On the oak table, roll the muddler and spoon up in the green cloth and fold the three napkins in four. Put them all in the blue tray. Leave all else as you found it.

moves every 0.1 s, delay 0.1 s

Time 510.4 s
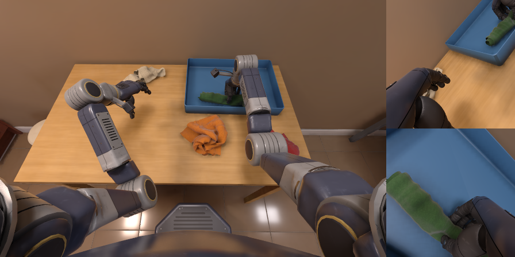C560 R542660381500594466500534594008t517538623i521562625m504560624r487558622l472561609e550611297 L448633354506599513458514410096t515512623i521394624m504393625r487393622l472396602e461627268 E500560

R500498498503500500500t499510497i499492498m500499500
R500499498503500500500t499508497i499493498
R500499498503500500500t498502499i499496499m500501500r500501500l501501500
R500498499503500500500t498492501i500504500m500506501r500508500l500508500
R500498499503500500500i500503500m500504501r500506499l501506500
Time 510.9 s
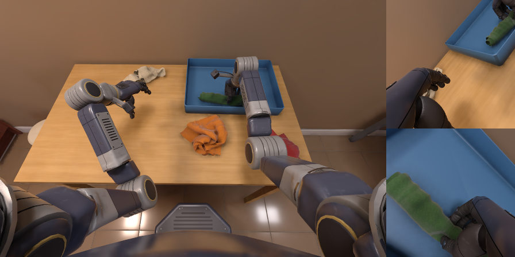C560 R542660381500595470500530595009t517537623i521561625m504560624r487558622l472561610e550614294 L448633354506599513458514410096t515512623i521394624m504393625r487393622l472396602e461627268 E500560

R500498499503500500500t499486501i501510500m500509501r500510499l501509500
R500498498503500500500t499493500i500505500m500504500r500505500l500504500
R500498498503500500500t500492500i500507500m500508500r500508500l500508500
R500499498503500500500t500498500i500502500m500502500r500503500l500502500
R500499499503500500500t500493500i500507500m500508500r500508500l500509500
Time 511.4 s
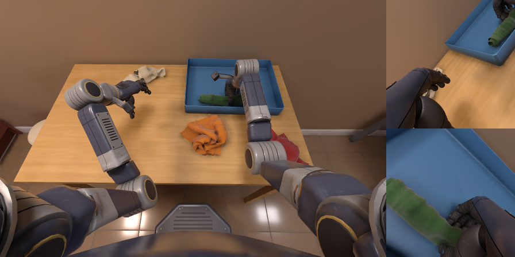C560 R542660381500597475500525597030t515524624i521570625m504569625r487569622l473571610e550616291 L448633354506599513458514410096t515512623i521394624m504393625r487393622l472396602e461627268 E500560

R500499499502500500500t500498500i500502500m500503500r500503500l500502500
R500499499502500500500t500492500i500508500m500508500r500508500l500509499
Rr500506500
R500499498
hold
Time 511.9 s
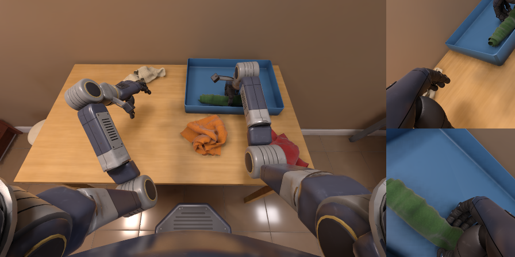C560 R542659381501598479500521598047t515516624i521578625m504579625r487579621l473581609e550617290 L448633354506599513458514410096t515512623i521394624m504393625r487393622l472396602e461627268 E500560

R500499499
hold
Lt500499500i500502501m500501500r500501500
R500496499t500498500i500502500m500502500r500501500l500501500 Lt500498501m500502500r500502500l500501501
R500491499t500499500i500500501m501500500r500499500l500500501 L501499499t500499500i500504501m500501500r500501500
R500486500501500500500t500497500i500503500m500503500r500503500l500502500 L501498499499500500500t500498501m500503500r500503500l500502501
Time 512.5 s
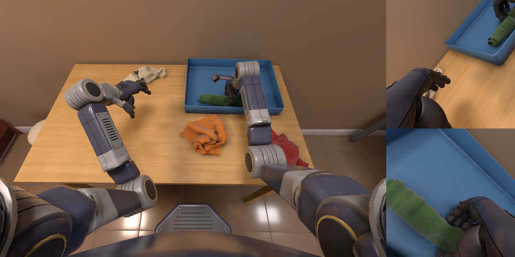C560 R542658381500598479500521598053t515513624i521581625m504581625r487581621l473583609e550617290 L448633354506599513458514410096t515511623i521395625m504394625r487394622l472396602e461627268 E500560

R500483500t500499500i500501500m500501500r500501500l500501500 L501498499499500501500t500497501i500502501m500501500r500501500
R500480499501500500500t500497500i500503500m500503500r500503500l500503500 L501498499499500501500t500495501i500502500r500504500l500502501
R500478499502500500500t500499500i500501500m500501500r500501500l500501500 L502498499499500501500t500491502i500505501m500501500r500505500l500502501
R500478499502500500500t500498500i500502500m500502500r500502500l500502500 L503498499498500501500t500497500i500503500m500505500r500504500
R500478498 L503498498t500499500i500502500r500503500
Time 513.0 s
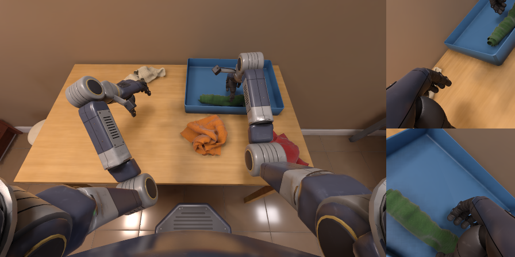C560 R542648381500598482500518598057t515511624i521583626m504583625r487583621l473586609e550616291 L449632354505599511458512410090t515504625i521401626m504396625r487400622l472402606e461627270 E500560

R501478495502499500500 L504498497499501500500t500500499i500502500m500505500r500503500l499500500
R502477492502498500500 L506497495498503501500t500497500m500501500r500505500l500501501
R503476487502496501500 L508497494498504501500t500488501i500506501m500503500
R503475484502495501500 L510497493499505501500t500496500i500501500m500502500r500504500l500502501
R504478481502494500500 L511498492499505501500t500490501i500505501m500504501
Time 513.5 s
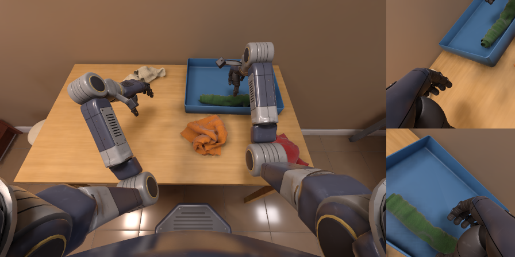C560 R543635377500599486496514599059t515510624i521584626m504584625r487584621l473587609e551616291 L452631352504600507454508412079t515498625i521406626m504402625r487405622l472404607e462626271 E500560

R504482479503493500500 L511498491498505501500t500502499i500500499m500504500r500502500l500501500
R504487478503493500500 L511499491498506501500t500501499i500502499m500505500r500503500l500502501
R504492477502493500500t500501500m500499500r500499500l500499500 L511499492499505501500t500502499m500504500r500503500l500502501
R505494474502492501500i500499500 L511499492498505500500t500499500i500504500m500505500r500504500l500502501
R506495469503491501500 L512499491498506500500t500493500m500502500r500505500l500502501
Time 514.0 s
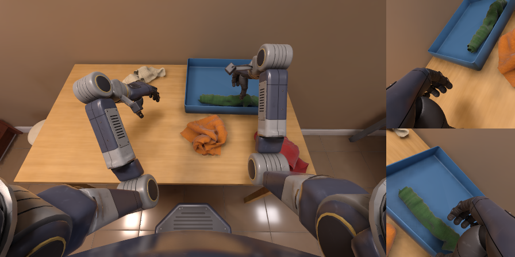C560 R545628366502600492482509598059t515510624i521584626m504584625r487584621l473587609e552621285 L458631348502600504445504417073t515496624i521408625m504408625r488409622l472408608e462627270 E500560

R506496466503490501500t501503500r500499500l500498500 L513500490499506501500t500485500i500507501m500503500l500503501
R506497464503490501500t501509500i500496500m500498500r500497500l500497500 L512500490499506501500t500498500i500501500m500501500r500504500l500503501
R506498466503490501500t500502500i500499500m500499500 L511499490499506501500t500493500i500506500m500505500l500504500
R505498469502491501500t500508500i500495500m500497500r500497500l500497500 L510499491499505501500t500503500i500501500r500503500
R504498476501493501500t500498500i500498500m500497500 L508500494499504501500t499500500i500504500m500505500r500503500l500503500
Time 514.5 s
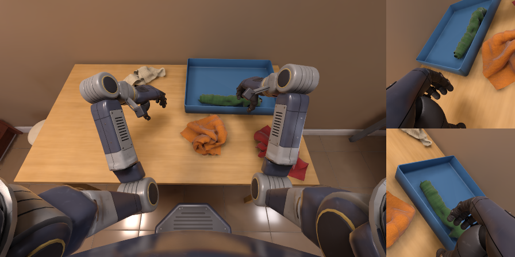C560 R548626348501600499464502593051t515515624i521582626m504582625r487581622l473583609e554627272 L465631343501600501436501423058t515487625i521415626m504413625r488415622l473414610e462627268 E500560

R503499484501495501500t500504500i500497500m500499500 L505500496499503500500t500499500i500501500m500501500
R501500490t500497500i500499500m500499500 L502500497t500491499i500504499m500501499l500501500
R500500495500499500500i500500499 Lt500498500i500500499m500501500
R500499499i500501500 L500499499t500503500i500501500m500502500
Ri500501500
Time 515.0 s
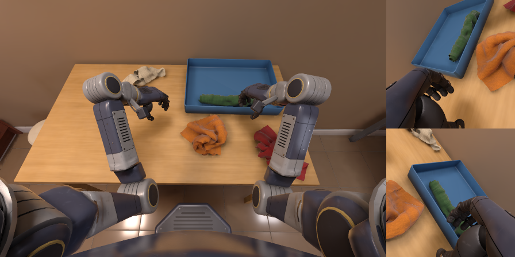C560 R549626342500600500458500591049t515516624i521579625m504580625r487580622l473582609e555629266 L467631342500600500433500426051t515483624i521418625m504417625r488418622l472416609e462627268 E500560

Rt500499500
R495500497
R488502494500502500500
R481505490500503500500
R474506487500504500500
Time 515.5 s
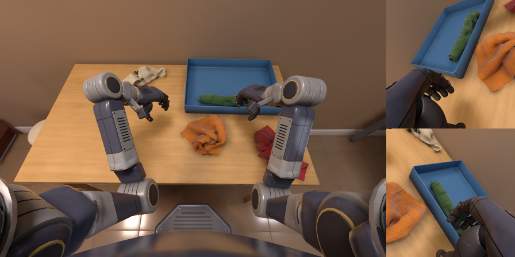C560 R546627340500600500460500592050t515515624i521580625m504580625r487580622l473582609e554629265 L467631342500600500433500426055t515488624i521418626m504418625r488418622l472416609e462627268 E500560

R469507485500505500500
R466508484500505500500
R466508484501505500500
R466508484501505500500
R468508485500504500500
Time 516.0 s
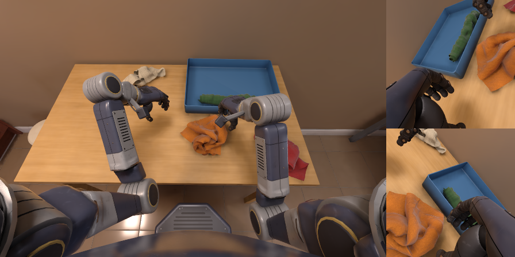C560 R528631333500600501468500595050t515515624i521580625m504580625r487580622l473582609e552632254 L467631342500600500433500426055t515488624i521418626m504418625r488418622l472416609e462627268 E500560

R472507487500504500500
R478505490500503500500
R485504492500502501500
R492502495
hold
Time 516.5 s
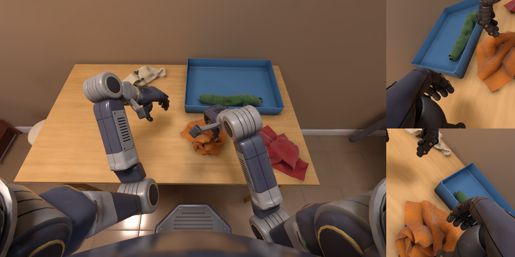C560 R516635327500600500474500597050t515515624i521580625m504580625r487580622l473582609e552632249 L467631342501600500433500426055t515488624i521418626m504418625r488418622l472416609e462627268 E500560

hold
R500500499 L499500499
R496503498500503500500 L496500499501501500500
R491507496500507500500 L492499499501501499500
R487510495500509500500 L487499498502501498500
R485512495500510500500 L485499498503502498500
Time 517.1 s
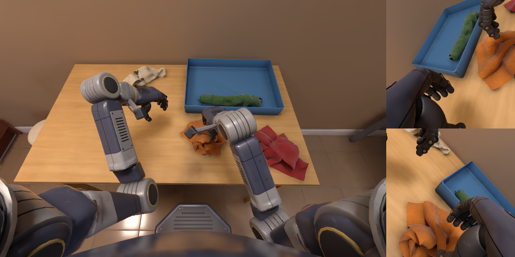C560 R514636326500600500479500598050t515515624i521580625m504580625r487580622l473582609e552632248 L465631342501600501432501426055t515488624i521418626m504418625r488418622l472416609e462627268 E500560

R485514495500510500500 L484500498503502498500
R488515496500509500500 L485500499503502497500
R492515497500506500500 L488500499503503497500
R496515498500504500500 L490500498503503497500
R498515498500503500500 L491499498503502497500
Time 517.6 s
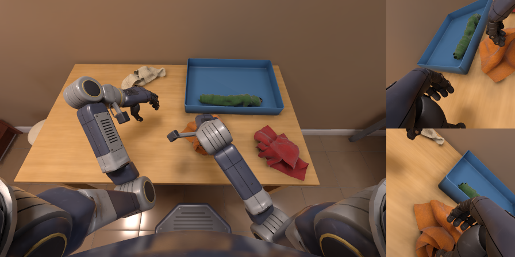C560 R507644325500600500496500600050t515515624i521580625m504580625r487580622l473582609e553632247 L458631342506600507430509430055t515488624i521418626m504418625r488418622l472416609e460628268 E500560

R499516498 L491499498504502497500
R500516498500501500500 L491500499504502496500
R500515498 L492500499503502496500
R500510499501501500500 L495500499502502497500
R500507499 L497500499502501498500
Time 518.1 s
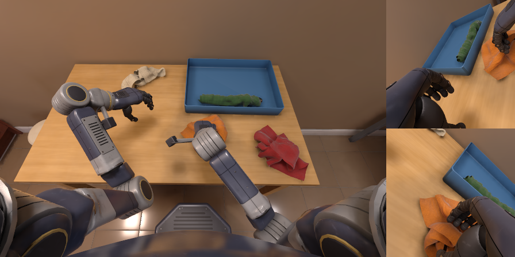C560 R506653324500600500499500600050t515515624i521580625m504580625r487580622l473582609e555632244 L453631342514598513428518433055t515488624i521418626m504418625r488418622l472416609e458628268 E500560

R500503499
hold
hold
Rt500503500i500498500m500499500r500494500l499495500
Rt501512498i500494499m500497499
Rt500504500i500498500m500499500
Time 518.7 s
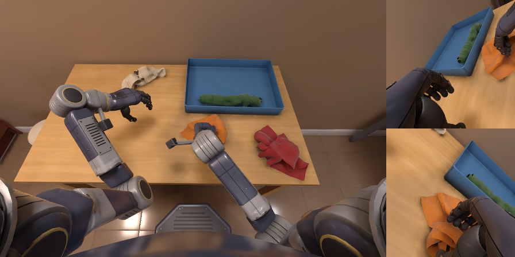C560 R506655324500600500500500600050t515515624i521579625m504580625r487579622l473581609e555632243 L452631342515598514427521434055t515488624i521418626m504418625r488418622l472416609e457628268 E500560

Rt501513498i500493499m500495499r500497500l500497500
Rt499498501i500498501m500496501r500499500l500499500
Ri500500501m499500500r500498500l500498500
Rt500503500i500498500m500499500r500496500l500496500
Rt500498500i500499500m500498500r500501500l501500500
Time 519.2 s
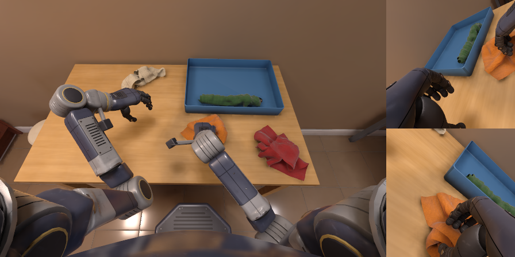C560 R506655324500600500500500600037t515523624i521574626m504575625r487573622l472576609e555632243 L452631342515598514427521434055t515488624i521418626m504418625r488418622l472416609e457628268 E500560

Rt500501500i500496500m500495500r500499500l500498500
hold
Rt500508499i500496499m500499500r500496500l500496500
Rt501518496i500492498m500498499r500496500l500496500
Rt500499500i500499500m501500500r500495500l500496500
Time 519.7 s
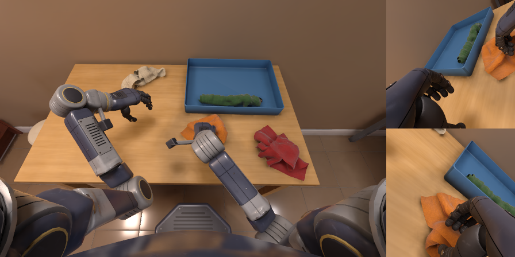C560 R506655324500600500500500600031t515524624i521570625m504571625r487571622l472572609e555632243 L452631342515598514427521434055t515488624i521418626m504418625r488418622l472416609e457628268 E500560

Rt500505499i500495499m500496499r500495500l500495500
Rt501511497i500491498m500493499r500496500
Rt502519494i499488497r500497500l500497500
Rt501513495m500495499r500497500l500497500
Rt500501500i500498500m500497500r500496500l500496500
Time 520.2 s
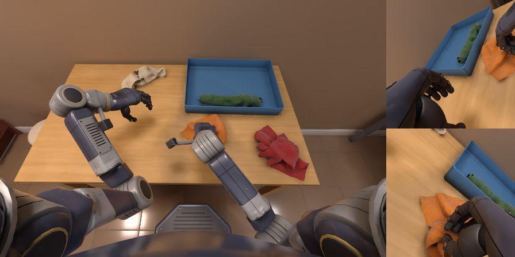C560 R506655324500600500500500600005t516542620i521558623m504565624r487564622l473566609e555632243 L452631342515598514427521434055t515488624i521418626m504418625r488418622l472416609e457628268 E500560

Rr500496500
Rt500497502l500497500
Rt501506498i500494499m500497499r500498500l500498500
Rt501511496i500492498m500495499r500498500l500498500
Rt501514494i499491497r500498500l500498500
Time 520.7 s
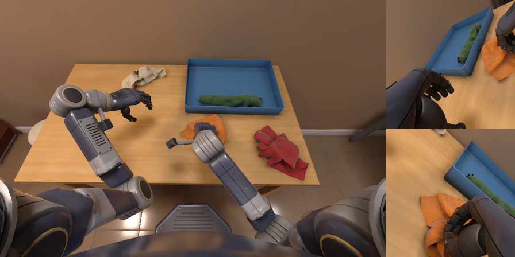C560 R506655324500600500500500600001t516543620i521556623m504562624r487559622l473561609e555632243 L452631342515598514427521434055t515488624i521418626m504418625r488418622l472416609e457628268 E500560

Rt501513494i499491497m500496499r500498500l500498500
Rt502512495i499490497m500496500r500497500l500497500
Rm500497499
Rt502512495i500489496m500497499r500498500l500498500
Rt502513494i500488495m500496499r500497500l500498500
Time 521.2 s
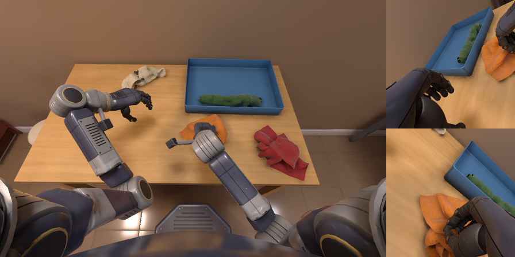C560 R506655324500600500500500600000t516548619i521555624m504556623r487556622l473558609e555632243 L452631342515598514427521434055t515488624i521418626m504418625r488418622l472416609e457628268 E500560

Ri499487495l500498500
R500498499
R501493499t502513494l500498500
R501486499501499500500i499486495m501496499r500499500
R501481499502498500500
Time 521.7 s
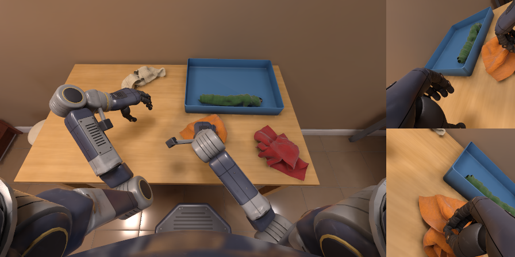C560 R506653324500600501500499600000t515548619i520555625m504555623r487553622l473555609e555632243 L452631342515598514427521434055t515488624i521418626m504418625r488418622l472416609e457628268 E500560

R501477499503497500500t503514494r500499500l500499500
R502475500503497500500i500485494m500495498r500499500l500499500
R502474500503496500500t503515493r500499500
R502475500504496500500r500499500l500499500
R502476500504496500500r500499500
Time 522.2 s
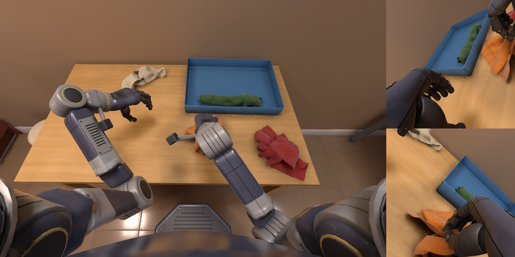C560 R507640325500600506493494600000t516549620i521555625m504555624r487552622l473553609e554632246 L452631342515598514427521434055t515488624i521418626m504418625r488418622l472415609e457628268 E500560

R502476500505495501500
R502477499506494501500
R502477499508493501500
R502475500509491502500
R503474501510490502500
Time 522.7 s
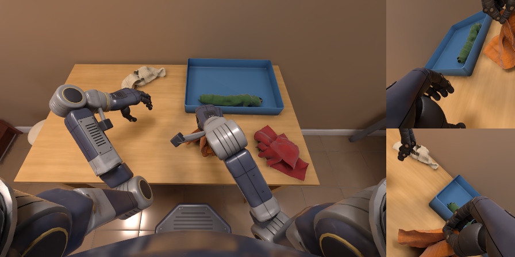C560 R508627326497598518482481597000t515549620i521555625m504555624r487551622l473553609e553632247 L452631342515598514427521434055t515488624i521418626m504418625r488418622l472416609e457628268 E500560

R503475501511489503500r500499500
R503476501511488504500
R503476501511489504500
R503477501510489504500l500499500
R503478501510489504500
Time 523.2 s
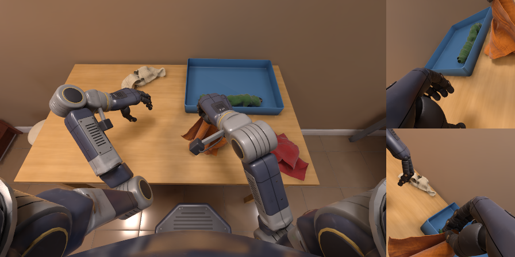C560 R509613328485592536464461585000t515549620i521554625m504555624r487550622l473553609e554632243 L452631342515598514427521434055t515488624i521418626m504418625r488418622l472416609e457628268 E500560

R503480501509490505500 L500499499
R503483501508491505500
R503485501507492504500
R502489500506494504500
R501492500504496503500
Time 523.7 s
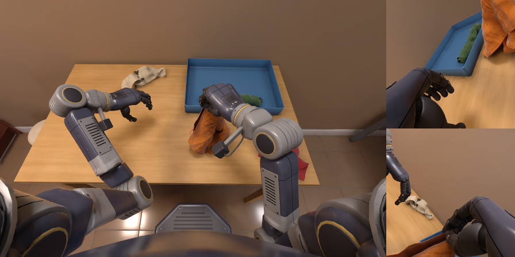C560 R510602329471584546454445570000t515549620i521554625m504555624r487550622l473552609e554632240 L452631342515598514427521434055t515488624i521418626m504418625r488418622l472416609e457628268 E500560

R501496499502497501500
R500498499
hold
hold
hold
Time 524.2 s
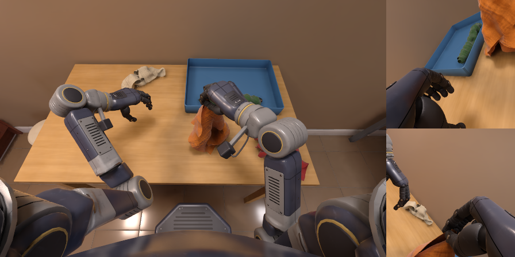C560 R510601329467582547453443567000t515549620i521554625m504555624r487550622l473552609e554632240 L452631342515598514427521434055t515488624i521418626m504418625r488418622l472416609e457628268 E500560

hold
hold
hold
hold
hold
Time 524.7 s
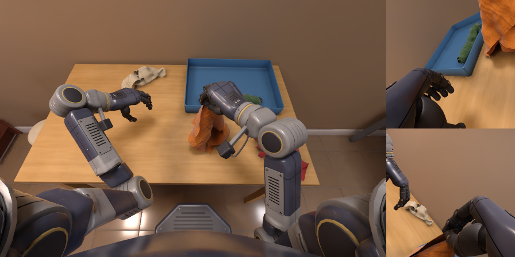C560 R510601329467582547453443567000t515549620i521554625m504555624r487550622l473552609e554632240 L452631342515598514427521434055t515488624i521418626m504418625r488418622l472416609e457628268 E500560

hold
hold
R501495499501499501500 L500499498498499499500
R501490499 L500499497496498498500i500499500
R502486499502498501500 L500499497495497496500e504498505
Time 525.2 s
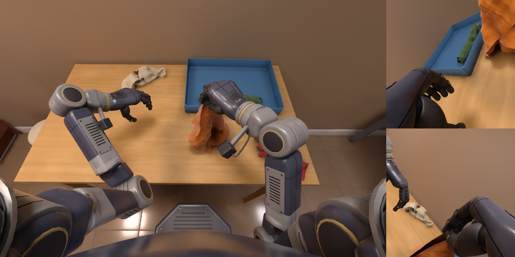C560 R510599329466581547453442566000t515549620i521554625m504555624r487550622l473552609e553632241 L452631342516598512428520433055t515488624i521418626m504418625r488418622l472416609e457628268 E500560

R502483499503498502500 L501499497494496495500
R502480498503497503500 L501499496493495495500
R502477498503497503500 L500499495492494494500t500501500r500499500l500499500
R502475498504497503500 L499499495491494493500
R503474499504496503500 L499499495491493492500
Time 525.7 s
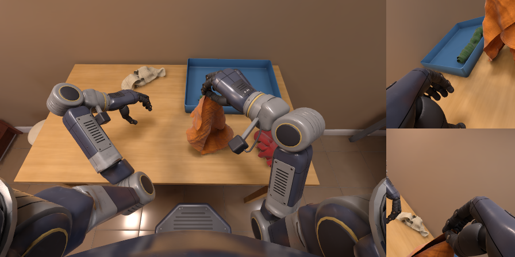C560 R510589329461577550452436561000t515549620i521554625m504555624r487550622l473552609e552632250 L452631340526597501437518424056t515488624i521418626m504418625r488417622l472415609e459627271 E500560

R503472499504496503500 L500499494491493492500
R503470499504496504500 L500499494491492491500m500499500
R503469498504496504500 L500499493491492490500
R503469498505495504500 L500499493490492489500
R503468499505495504500 L499499493491491488500
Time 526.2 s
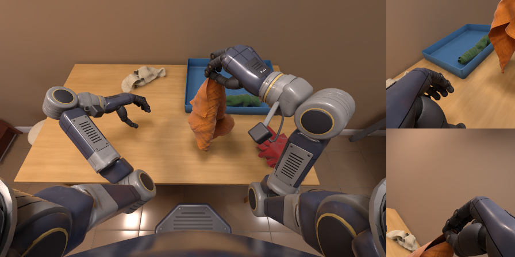C560 R512572329452570552452429551000t515549620i521554625m504555624r487550622l473552609e552629267 L453630336543589489452513413057t515489624i521418626m504417625r488417622l472414609e459626272 E500560

R503467499504495505500 L499499492492491488500t500501500i500499500
R503467499504495505500 L499500492492491488500e496504490
R504468499504496504500 L499500492492490487500e493506486
R503469498504496504500m500494498 L499500492493490487500e495505486
R503470498504496505500 L499500492494491488500r500499500l500499500
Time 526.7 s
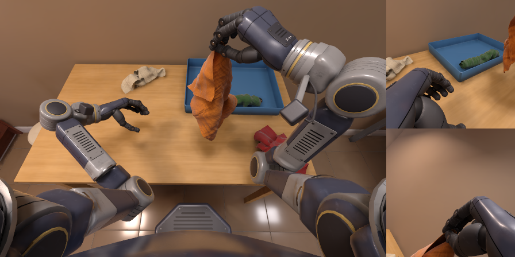C560 R513554329442561553454421541000t515549620i521554625m504555624r487550622l473552609e554620285 L453630332566574486471507405058t515489624i521417626m504417625r488417622l472414609e458628267 E500560

R503471499504496505500i499486494 L500500492495491488500
R503472499504496504500t504516492i498485494 L501500493495491488500
R502474499503496504500 L500500493496492489500
R502477499503497504500 L500500493497493489500t500501500i500499500m500499500
R502479499503497504500r500499500l500499500 L500500494497493490500
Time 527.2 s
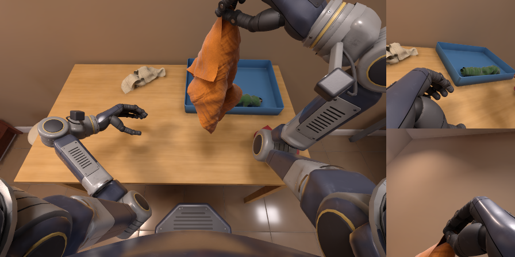C560 R514538329433553552458415532000t513548620i519554625m503554624r487550622l473552609e555611298 L454629329583556492489503401058t515490624i521417626m504417625r488416622l472413609e457631258 E500560

R502481499502497503500t505517492 L500501495498494492500
R502484498502498502500m501494497 L500500495499495493500
R501487499502499502500 L500500496499496494500r500499500
R501491499501499502500i501484493 L500500497499497496500
R501495499 L500500498500498498500
